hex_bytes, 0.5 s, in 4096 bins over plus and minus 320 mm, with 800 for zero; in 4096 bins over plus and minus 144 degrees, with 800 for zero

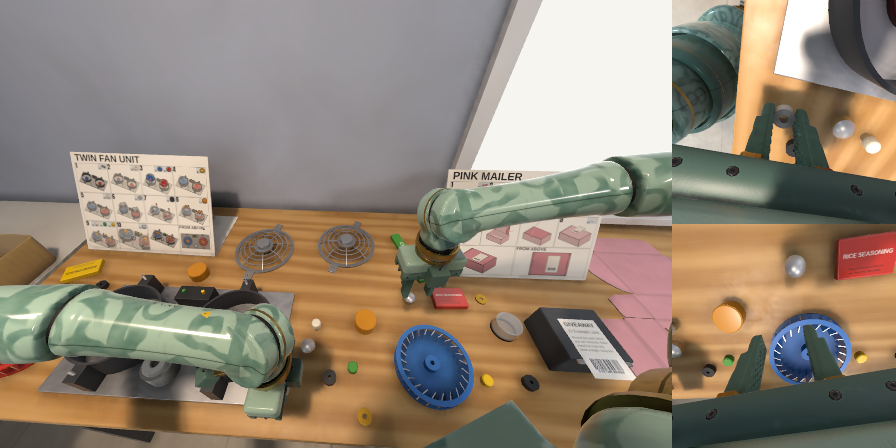R 171 444 280, -1 100 0, 99 1 10, 41. L -98 514 121, 0 100 1, 6 -1 100, 21. Base. Camera 1384, 0 67 74, 100 0 0

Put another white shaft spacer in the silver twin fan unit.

800800800800800800A1BA4E89F607800800800FFF800800800
